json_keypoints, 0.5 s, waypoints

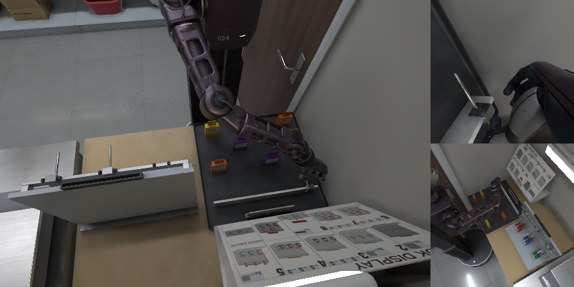R 552 209 959, 50 -2 -87, 4 100 0, 21, tips 14 16 91, 14 63 92, 5 36 62, -8 33 56, -18 33 50. Base. Camera 752 -210 1768, -44 13 -89, 21 98 4
{"arm": {"points": [492.0, 211.9, 1063.3, 551.3, 189.1, 959.5, 552.8, 229.9, 959.4], "thumb": [13.8, 16.1, 90.6], "index": [13.7, 62.6, 91.8], "middle": [5.1, 36.3, 62.0], "ring": [-8.1, 33.5, 55.5], "little": [-17.9, 33.1, 49.9]}, "base": [0.0, 0.0, 0.000]}

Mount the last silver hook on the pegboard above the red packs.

{"arm": {"points": [511.8, 212.7, 1032.9, 571.2, 189.7, 929.2, 572.7, 230.6, 929.1], "thumb": [13.9, 15.9, 90.6], "index": [13.4, 61.9, 91.4], "middle": [5.1, 36.3, 62.1], "ring": [-8.2, 34.0, 55.9], "little": [-17.4, 33.4, 49.1]}, "base": [-0.3, -0.2, 0.000]}
